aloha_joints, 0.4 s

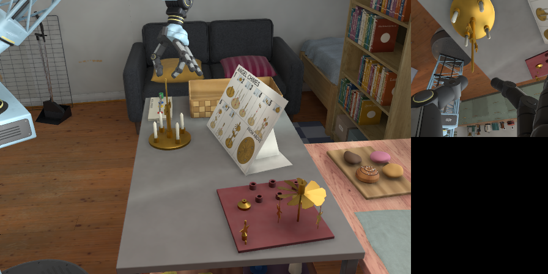R joints 14 45 28 84 -29 86 89, 703 -20 298, -43 -26 -87, 40 -91 7, 42, tips 0 -34 176, 30 122 160, 0 32 178, -30 124 157. Torso joints 587. Camera -62 -1254 798, 53 70 -48, 79 -61 -2
[0.246, 0.779, 0.491, 1.469, -0.502, 1.509, 1.557, 0.28, 0.000, -0.034, 0.176, 0.030, 0.122, 0.160, 0.000, 0.032, 0.178, -0.030, 0.124, 0.157, 0.587]

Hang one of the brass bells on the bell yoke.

[0.363, 0.740, 0.484, 1.544, -0.588, 1.408, 1.380, 0.28, 0.000, -0.035, 0.176, 0.030, 0.125, 0.157, 0.000, 0.032, 0.178, -0.030, 0.124, 0.158, 0.588]
